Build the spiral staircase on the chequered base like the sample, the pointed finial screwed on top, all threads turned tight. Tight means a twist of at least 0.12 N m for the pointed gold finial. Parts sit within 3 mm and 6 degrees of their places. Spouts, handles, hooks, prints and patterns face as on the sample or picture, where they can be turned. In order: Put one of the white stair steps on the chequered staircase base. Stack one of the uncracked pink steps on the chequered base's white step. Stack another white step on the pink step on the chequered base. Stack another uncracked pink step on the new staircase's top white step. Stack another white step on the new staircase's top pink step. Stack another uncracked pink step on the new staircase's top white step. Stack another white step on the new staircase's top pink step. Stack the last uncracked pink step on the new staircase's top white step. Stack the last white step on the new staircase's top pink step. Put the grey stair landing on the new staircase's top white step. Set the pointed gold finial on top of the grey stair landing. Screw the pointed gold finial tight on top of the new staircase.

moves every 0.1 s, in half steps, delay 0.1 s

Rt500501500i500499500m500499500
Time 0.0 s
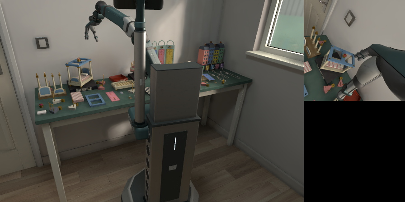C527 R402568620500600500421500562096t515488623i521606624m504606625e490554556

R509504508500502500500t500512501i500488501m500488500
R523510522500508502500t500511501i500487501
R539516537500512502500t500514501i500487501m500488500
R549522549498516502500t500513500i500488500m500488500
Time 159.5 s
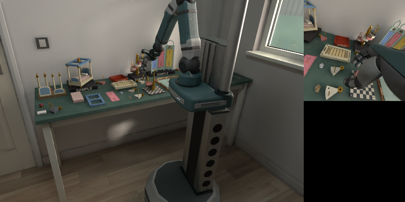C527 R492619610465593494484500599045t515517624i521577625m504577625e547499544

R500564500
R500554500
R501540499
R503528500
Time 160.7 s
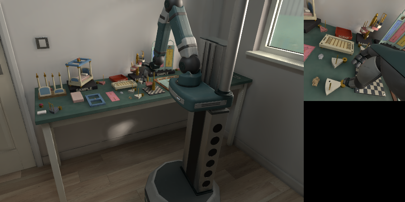C527 R493639610465593494484500599045t515517624i521577625m504577625e535507561

R497550500
R499556499
R499558499
R499556499
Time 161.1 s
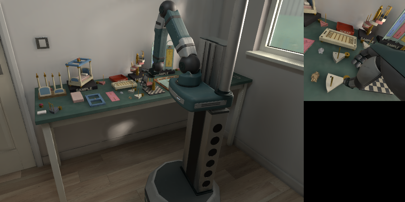C527 R492651609465593494483500599045t515517624i521577625m504577625e529515570

R500550500
R500540500
R501532499
R500524500
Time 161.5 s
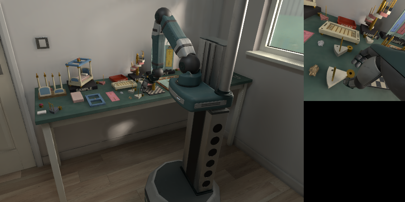C527 R492661609465593494483500599045t515517624i521577625m504577625e523525578

R500518500
hold
R500502500
hold
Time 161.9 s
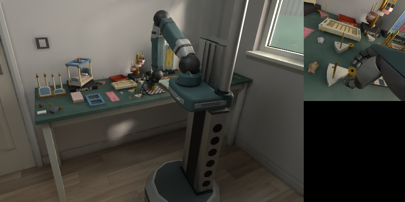C527 R492664609465593494483500599045t515517624i521577625m504577625e521528581

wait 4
R500500497
hold
hold
hold
Rt500505500i500495500m500495500
hold
